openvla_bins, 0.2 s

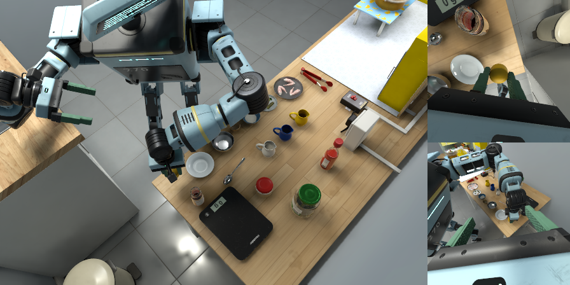R -344 -102 841, 90 15 42, 17 75 -64, 110. L -144 106 1076, 9 49 87, -99 17 0, 38. Camera 1877, -8 -49 -87

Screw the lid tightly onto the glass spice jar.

128 128 128 128 128 128 255 134 129 118 126 115 105 65
